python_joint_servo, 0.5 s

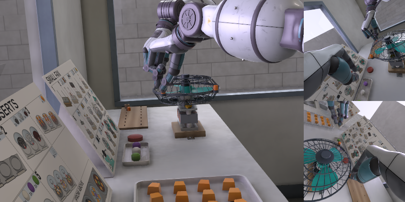R joints 136 54 -89 106 96 -60 2, 757 -152 185, 0 0 -100, 64 77 0, 0, tips 20 49 154, 25 64 155, 9 54 89. L joints 134 64 -89 116 89 -38 8, 743 144 207, 24 -26 -94, -62 70 -35, 0, tips 21 -44 153, 24 -72 155, 8 -54 93. Torso joints 275. Base. Camera 707 1263 386, 5 -98 -20, -100 -4 -5
right.servo_j([2.373, 0.946, -1.562, 1.849, 1.684, -1.041, 0.038])
right.gripper.move(0.000)
right.move_thumb(0.020, 0.049, 0.154)
right.move_index(0.025, 0.064, 0.155)
right.move_middle(0.009, 0.054, 0.089)
left.servo_j([2.331, 1.114, -1.559, 2.033, 1.558, -0.659, 0.132])
left.gripper.move(0.000)
left.move_thumb(0.021, -0.044, 0.153)
left.move_index(0.024, -0.072, 0.155)
left.move_middle(0.008, -0.054, 0.093)
torso.move(0.275)
base.move(0.000, 0.000, 0.000)

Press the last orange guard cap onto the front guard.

right.servo_j([2.389, 0.939, -1.538, 1.837, 1.704, -1.078, 0.036])
right.move_thumb(0.021, 0.052, 0.153)
right.move_index(0.025, 0.063, 0.155)
right.move_middle(0.009, 0.054, 0.091)
left.servo_j([2.331, 1.113, -1.559, 2.031, 1.559, -0.660, 0.131])
